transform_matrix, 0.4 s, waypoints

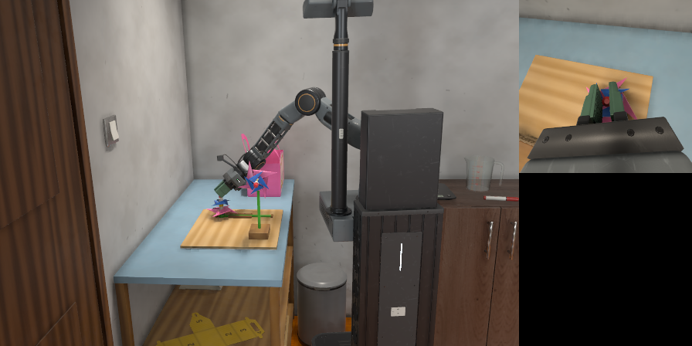R 248 585 118, -18 76 -62, 97 23 1, 15. Base. Camera -1595 467 700, 96 -2 -27, -3 -100 -3
matrix: -0.154 0.972 -0.176 0.248 0.600 0.234 0.765 0.585 0.785 0.012 -0.619 0.118; gripper: 0.015
base: 0.000 0.000 0.000

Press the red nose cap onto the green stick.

matrix: -0.154 0.972 -0.176 0.248 0.600 0.234 0.765 0.585 0.785 0.012 -0.620 0.112; gripper: 0.000
